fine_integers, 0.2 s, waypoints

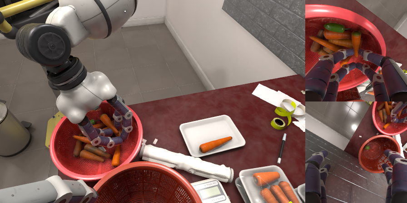R 814 -500 1047, 0 0 -100, 13 99 0, 202, tips 30 -117 235, 29 116 235, -29 116 235, -29 -116 235. L 647 -182 814, 33 14 -93, 25 94 23, 9, tips 29 18 233, 29 -18 234, -29 -10 234, -29 9 234. Camera 913 -389 1353, -34 55 -76, 83 56 3
81401,-49972,104741,-2048,-31347,-6,20170,2950,-11659,23465,2948,11635,23472,-2948,11635,23473,-2948,-11635,23473,64674,-18250,81392,4189,27868,2759,948,2935,1752,23329,2948,-1756,23355,-2948,-1006,23384,-2948,892,23392

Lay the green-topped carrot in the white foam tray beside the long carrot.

81393,-49949,104766,-2046,-31352,0,20170,2950,-11659,23465,2948,11634,23473,-2948,11634,23473,-2948,-11634,23473,64568,-17501,83413,4190,27894,2757,0,2938,-222,22412,2948,1151,21926,-2948,2106,21733,-2948,-2205,21751
